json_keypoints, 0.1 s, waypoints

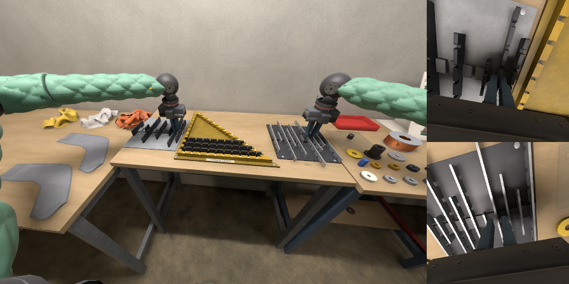R 711 -367 41, 0 -1 -100, -1 -100 1, 16. L 709 255 26, 0 0 -100, 0 -100 0, 6. Base. Head 6 39. Camera 147 8 415, 77 8 -63, 11 -99 0
{"right": {"points": [710.5, -366.6, 161.4, 710.8, -349.6, 41.2, 710.6, -385.1, 41.5]}, "left": {"points": [709.1, 255.0, 146.5, 709.4, 242.3, 26.4, 709.3, 268.2, 26.5]}, "base": [0.0, 0.0, 0.000], "head": [0.108, 0.673]}

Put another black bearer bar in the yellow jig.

{"right": {"points": [710.5, -367.2, 161.1, 710.7, -350.2, 41.0, 710.6, -385.8, 41.2]}, "left": {"points": [710.1, 254.9, 177.9, 709.6, 244.8, 57.9, 709.5, 264.8, 57.9]}, "base": [-0.2, -0.4, 0.000], "head": [0.092, 0.671]}
